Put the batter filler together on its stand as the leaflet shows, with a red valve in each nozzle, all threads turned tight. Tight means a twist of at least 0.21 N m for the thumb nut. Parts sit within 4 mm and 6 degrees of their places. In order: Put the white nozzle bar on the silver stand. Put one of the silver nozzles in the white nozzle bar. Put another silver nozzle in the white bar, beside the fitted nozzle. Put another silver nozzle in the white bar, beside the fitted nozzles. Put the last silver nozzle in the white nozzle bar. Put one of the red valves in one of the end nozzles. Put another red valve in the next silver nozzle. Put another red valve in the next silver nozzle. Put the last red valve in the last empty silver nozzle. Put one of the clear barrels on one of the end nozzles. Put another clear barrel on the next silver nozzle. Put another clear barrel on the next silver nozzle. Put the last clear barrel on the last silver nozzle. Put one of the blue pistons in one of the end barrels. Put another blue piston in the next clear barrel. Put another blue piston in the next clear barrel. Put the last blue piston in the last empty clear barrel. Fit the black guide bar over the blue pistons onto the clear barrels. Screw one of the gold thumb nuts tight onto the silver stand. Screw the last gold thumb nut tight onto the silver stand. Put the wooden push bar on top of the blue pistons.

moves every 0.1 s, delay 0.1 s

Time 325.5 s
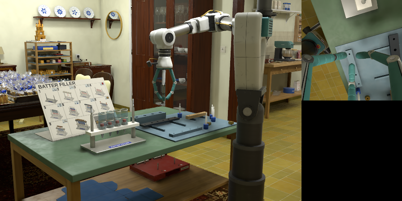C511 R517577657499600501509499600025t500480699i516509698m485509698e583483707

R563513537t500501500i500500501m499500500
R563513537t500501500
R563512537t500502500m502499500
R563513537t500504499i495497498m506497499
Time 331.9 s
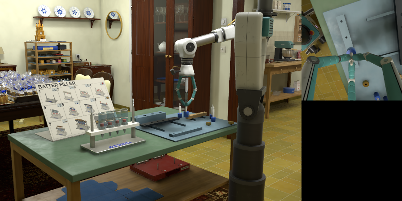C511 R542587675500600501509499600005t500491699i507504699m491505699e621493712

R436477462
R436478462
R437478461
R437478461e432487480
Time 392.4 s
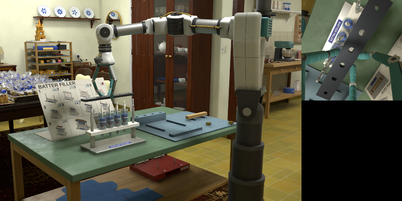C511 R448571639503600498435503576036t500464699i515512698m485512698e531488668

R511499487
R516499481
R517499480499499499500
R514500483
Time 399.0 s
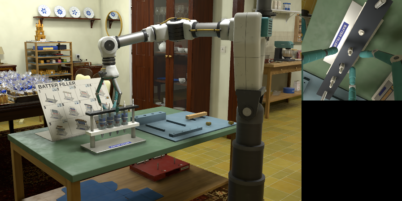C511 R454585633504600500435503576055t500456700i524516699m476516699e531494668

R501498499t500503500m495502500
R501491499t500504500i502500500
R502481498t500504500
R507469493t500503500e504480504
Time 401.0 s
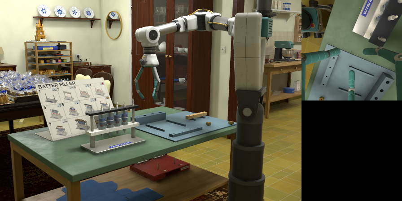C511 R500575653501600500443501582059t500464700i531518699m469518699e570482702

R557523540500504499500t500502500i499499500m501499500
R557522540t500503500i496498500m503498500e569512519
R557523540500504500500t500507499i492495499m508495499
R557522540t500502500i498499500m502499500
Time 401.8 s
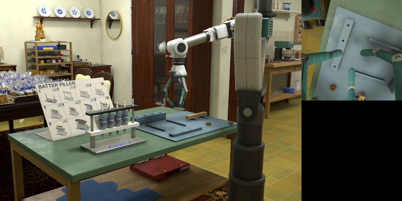C511 R536590679501600500449501586047t500470699i526515699m474515699e614492713

R558523540501504500500t500502500i498499500m502499500
R558523540500503500500t500504499i495497499m505497499
R557523541500503500500t500502500i498499500m502499500
R557522541500503500500t500504499i496497499m505497499
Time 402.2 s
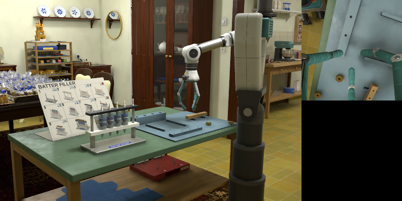C511 R554598692500600500453500588043t500472699i524514699m476514699e636497710

R556523541501504500500t500501500i500500501m500500501
R553526537
R546529532501503500500t500499501
R531530521m499501500
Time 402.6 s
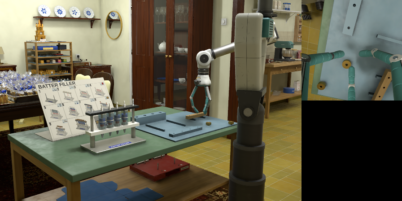C511 R572605706500600500456500590039t500474699i523513700m478513700e654500703

R517528512
R506520503
hold
hold
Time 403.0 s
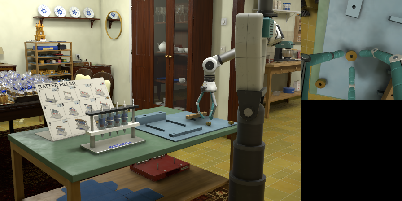C511 R580615711500600500458500591040t500474700i523513700m477513700e658500701

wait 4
R500498499
hold
hold
R501505500
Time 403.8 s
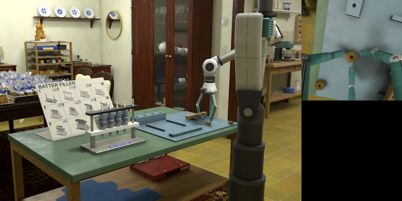C511 R580616711500600500458500591040t500474700i523513700m477513700e657500702

R502512502
R503518502
R502519501
R502514499
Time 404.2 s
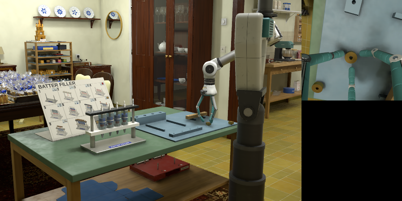C511 R580620712500600500458500591040t500474700i523513700m477514700e656500702

hold
hold
Rt500503500i497498500m503498500
Rt500505500i495497500m505497500
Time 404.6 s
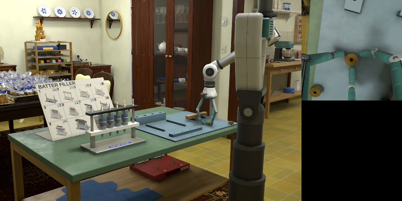C511 R580623712500600500458500591040t500474700i523513700m477513700e654501703

Rt500505500i495497500m505497500
Rt500505500i495497500m505497500
Rt500505500i495497500m505497500
Rt500501500i495497500m505497500
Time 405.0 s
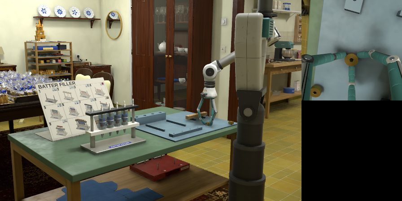C511 R580623712500600500458500591027t500480700i517510700m483510700e654501703

Rt500504499i494497498m506497498
Rt500511496i486492494m513492494
Rt500517494i479488491m520488491
Rt500518494i479488491m521488491
R500498498t500516494i479487491
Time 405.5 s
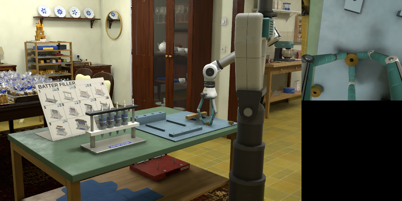C511 R580623712500600500458500591023t500482699i515509700m484509699e654501703

R500496498t500516495
R500492498m521487491
R500484499
R500478499
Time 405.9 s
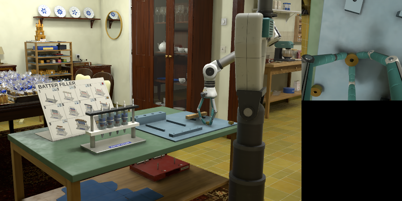C511 R580622712500600500458500591023t500482699i515509700m484510699e654501703

R501480499
hold
hold
hold
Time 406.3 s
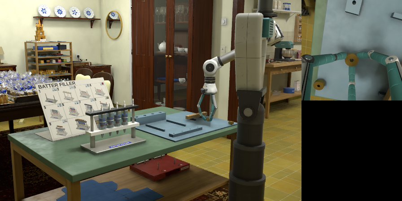C511 R580616712500600500458500591023t500482699i515509700m484509699e657500702

R500498498
hold
R500495498
R498481497
R495464495
R488453490500499500500
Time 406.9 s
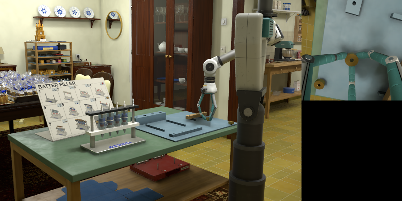C511 R580615712500600500458500591023t500482699i515509700m484509699e658500701

R480451484500498500500
R468457476
R457463469501498500500
R449470463501498500500
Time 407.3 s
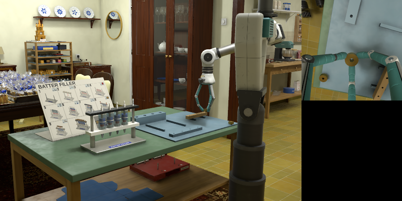C511 R575601708500600500457500590023t500482699i515509700m484509699e659499701

R443474459500497500500
R441477457500497500500e439492523
R439478456e434489521
R439478455500498500500
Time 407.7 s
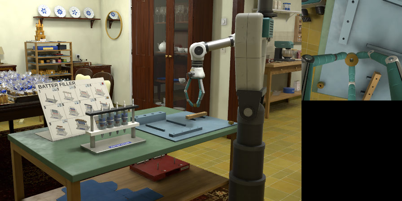C511 R558593697500600501454499589023t500482699i515509700m484509699e643498708

R440478456500498500500
R440478456500497501500
R440478456500497501500
R440478456e427487497
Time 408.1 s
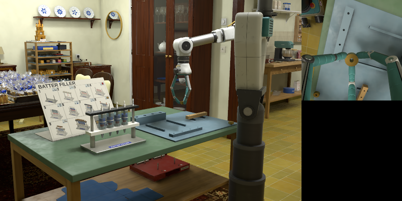C511 R538586684500600501452499588023t500482699i515509700m484509699e619494713

R440478455500498501500
R439478456500498501500
R440478456500497501500
R440478456
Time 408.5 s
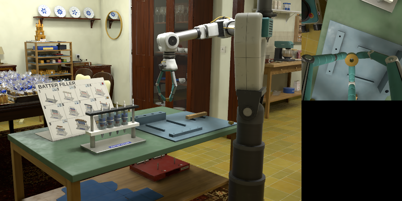C511 R519580670500600501450499586023t500482699i515509700m484509699e595490711

R440479456501497501500t500515495i478487490
R440479456
R440479456501497501500e437489468
R439478455
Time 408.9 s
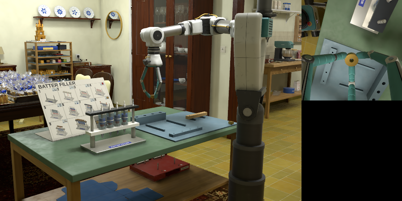C511 R500573657499600502447498585023t500482699i515509699m484509699e573487704

R439478456500497501500
R440478456
R440478456500497501500
R440478456
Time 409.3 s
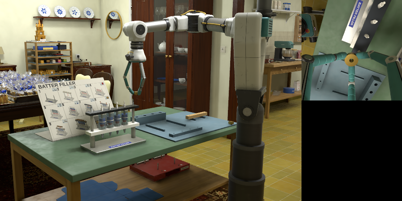C511 R480567644499600502445498583023t500481699i515509699m484509699e553484692

R440478455501497501500
R440479456
R440478456501497501500
R440479456
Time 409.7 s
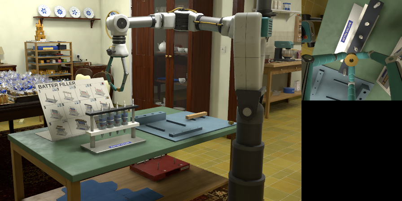C511 R461560631499600502443498582023t500481699i515509699m484509699e537483675

R441480456500497501500
R447488460
R455499466501498501500
R470520477501498501500
